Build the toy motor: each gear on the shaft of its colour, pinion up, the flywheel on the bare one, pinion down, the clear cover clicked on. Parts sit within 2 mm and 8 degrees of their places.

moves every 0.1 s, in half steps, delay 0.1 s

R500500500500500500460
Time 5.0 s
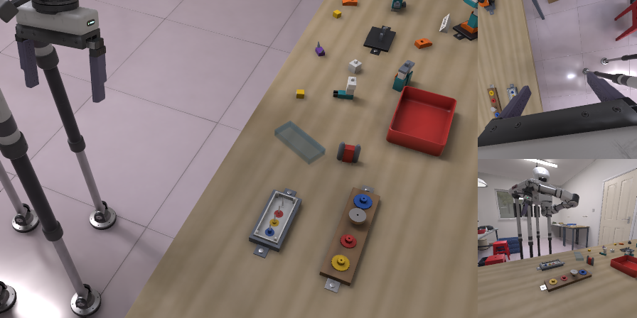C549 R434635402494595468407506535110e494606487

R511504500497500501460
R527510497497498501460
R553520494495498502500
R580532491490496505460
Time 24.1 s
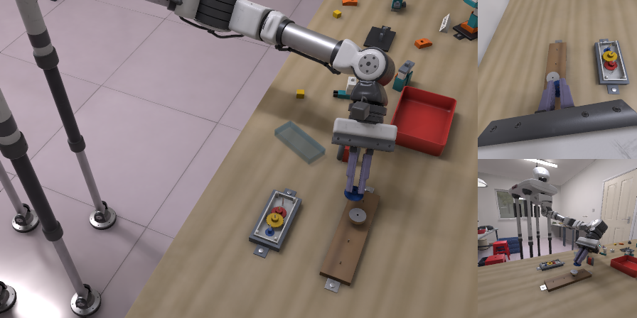C549 R553693398484567427402501522010e490655494

R386500461499520502500e480540520
R388500462499520502500
R392500463500518500500
R407504469500516500500
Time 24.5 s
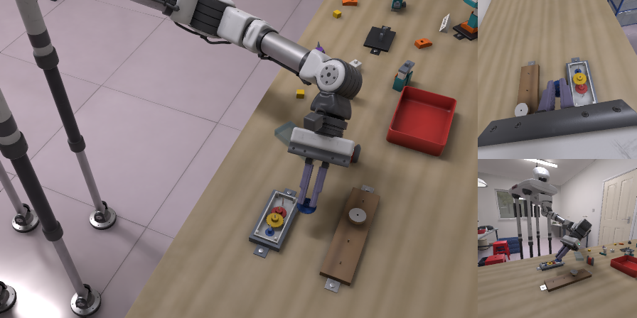C549 R529693391474567430406500535010e486663500

R430510475500514500500
R457512484499508502500
R479514493
R496512499
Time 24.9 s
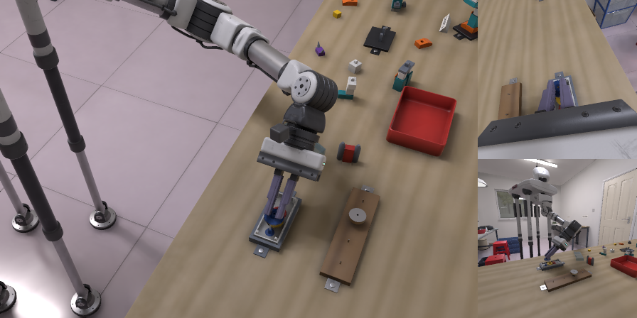C549 R516695386469567432409500542010e484667501

R502506501
hold
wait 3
R499500497
R496500494
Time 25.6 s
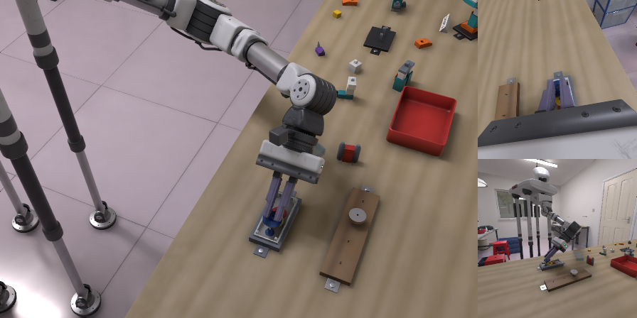C549 R516696386469566432409500542010e484668500

R495502492
R495504492
R498506495
R501506498
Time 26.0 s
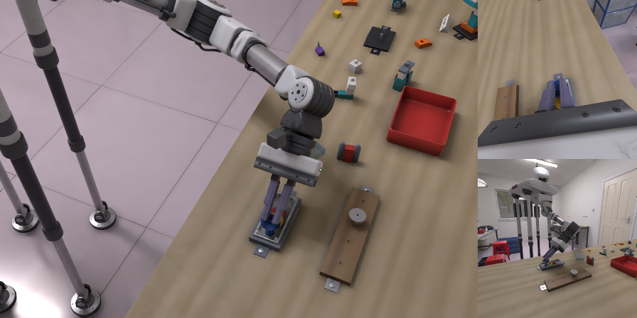C549 R515696385469567432409500542010e484668500

R500506500
R500508500
R500508500
R500508500
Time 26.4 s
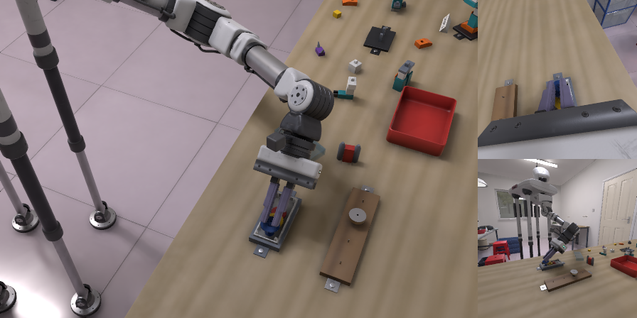C549 R515698385469566432409500542010e484668499

R500508500
R500508500
R500508500
R500508500
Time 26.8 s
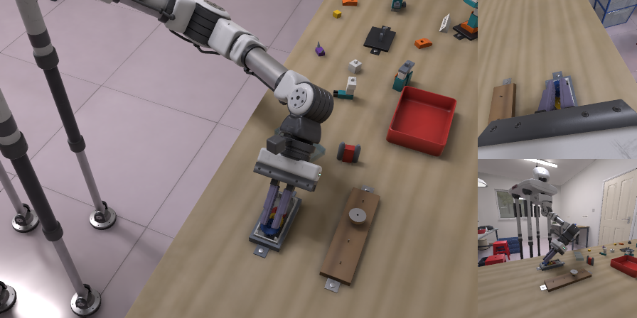C549 R515700384469566432409500542010e483669499

R500508500
R500506500
hold
hold
